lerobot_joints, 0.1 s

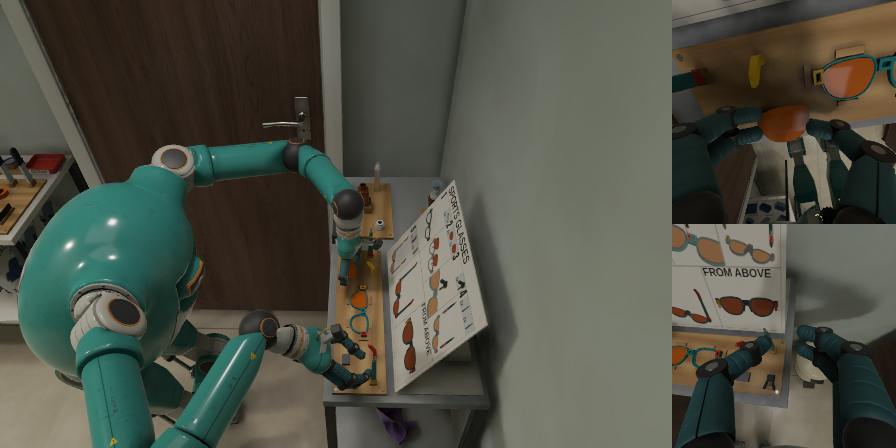R joints 74 89 -36 135 52 -70 158, 551 -246 142, 76 9 -64, 11 -99 -1, 27, tips 0 -23 145, 12 22 146, -12 22 147. L joints 101 47 -58 94 -97 99 -37, 532 89 36, 0 0 -100, -25 -97 0, 43, tips 0 31 130, 12 -30 131, -12 -29 131. Torso joints 368. Camera 529 -755 1010, -2 72 -69, 100 1 -2
{"right_j1.pos": 74.3, "right_j2.pos": 88.7, "right_j3.pos": -36.1, "right_j4.pos": 135.4, "right_j5.pos": 51.5, "right_j6.pos": -70.3, "right_j7.pos": 157.7, "right_grip.pos": 22, "right_thumb_x.pos": 0.0, "right_thumb_y.pos": -22.7, "right_thumb_z.pos": 145.2, "right_index_x.pos": 11.5, "right_index_y.pos": 21.9, "right_index_z.pos": 146.4, "right_middle_x.pos": -11.5, "right_middle_y.pos": 21.7, "right_middle_z.pos": 146.7, "left_j1.pos": 100.5, "left_j2.pos": 47.2, "left_j3.pos": -58.4, "left_j4.pos": 94.4, "left_j5.pos": -97.3, "left_j6.pos": 99.4, "left_j7.pos": -37.2, "left_grip.pos": 34, "left_thumb_x.pos": 0.0, "left_thumb_y.pos": 30.8, "left_thumb_z.pos": 129.6, "left_index_x.pos": 11.5, "left_index_y.pos": -29.6, "left_index_z.pos": 130.9, "left_middle_x.pos": -11.5, "left_middle_y.pos": -29.2, "left_middle_z.pos": 130.6, "t1.pos": 367.6}

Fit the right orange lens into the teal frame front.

{"right_j1.pos": 74.2, "right_j2.pos": 88.8, "right_j3.pos": -36.0, "right_j4.pos": 135.3, "right_j5.pos": 51.5, "right_j6.pos": -70.2, "right_j7.pos": 157.7, "right_grip.pos": 22, "right_thumb_x.pos": 0.0, "right_thumb_y.pos": -23.4, "right_thumb_z.pos": 145.2, "right_index_x.pos": 11.5, "right_index_y.pos": 21.9, "right_index_z.pos": 146.8, "right_middle_x.pos": -11.5, "right_middle_y.pos": 22.3, "right_middle_z.pos": 146.6, "left_j1.pos": 103.7, "left_j2.pos": 41.1, "left_j3.pos": -59.4, "left_j4.pos": 89.9, "left_j5.pos": -97.6, "left_j6.pos": 100.2, "left_j7.pos": -35.5, "left_grip.pos": 22, "left_thumb_x.pos": 0.0, "left_thumb_y.pos": 27.4, "left_thumb_z.pos": 128.7, "left_index_x.pos": 11.5, "left_index_y.pos": -26.3, "left_index_z.pos": 130.3, "left_middle_x.pos": -11.5, "left_middle_y.pos": -26.8, "left_middle_z.pos": 130.2, "t1.pos": 367.6}
